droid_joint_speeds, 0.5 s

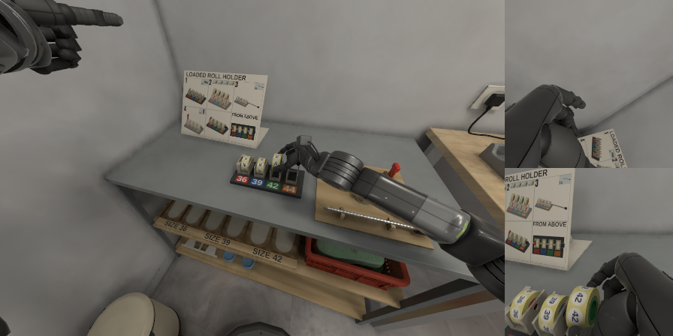R joints 80 29 -72 101 -146 48 -82, 603 52 905, 17 72 -67, 98 -7 18, 34, tips 16 13 125, 15 79 126, 6 45 62, -10 43 56, -22 42 51. L joints 150 70 -89 132 47 -107 159, 442 360 1267, 100 -5 -8, -5 -100 5, 72, tips 15 12 123, 15 -105 124, 6 -44 75, -10 -40 66, -21 -39 60. Torso joints 179. Base. Camera 165 22 1267, 71 20 -67, 23 -97 -4

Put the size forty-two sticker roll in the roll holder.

[0.19, -0.16, -0.17, -0.06, 0.04, 0.45, -0.13, 0.81, 0.000, 0.000, 0.000, 0.000, 0.000, 0.000, 0.000, 0.000, 0.000, 0.000, 0.000, 0.000, 0.000, 0.000, 0.000, 0.00, 0.00, 0.00, 0.00, 0.00, 0.00, 0.00, 0.25, 0.000, 0.000, 0.000, 0.000, 0.000, 0.000, 0.000, 0.000, 0.000, 0.000, 0.000, 0.000, 0.000, 0.000, 0.000, 0.000, 0.000, 0.000, 0.000]
